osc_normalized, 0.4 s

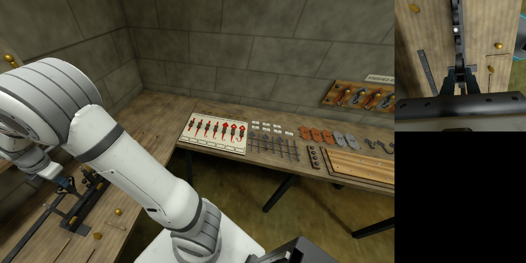R 543 218 229, 1 -1 -100, -90 -43 -1, 19. Base. Camera -21 89 774, 48 -53 -70, -74 -67 0

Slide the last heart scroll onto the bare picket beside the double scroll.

[-0.001, 0.000, -0.270, 0.000, 0.000, 0.000, 1.00, 0.000, 0.000, 0.000]
